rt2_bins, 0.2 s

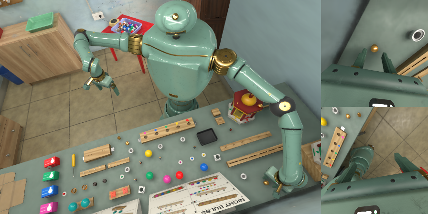R 337 -320 309, -1 0 -100, 0 -100 0, 110. L 426 640 46, 0 0 -100, -46 -89 0, 44. Base. Camera 697 256 1042, -42 -29 -86, -40 91 -11

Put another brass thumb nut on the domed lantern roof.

0 128 128 128 128 128 128 0 129 128 128 128 128 101 154 128 128 128
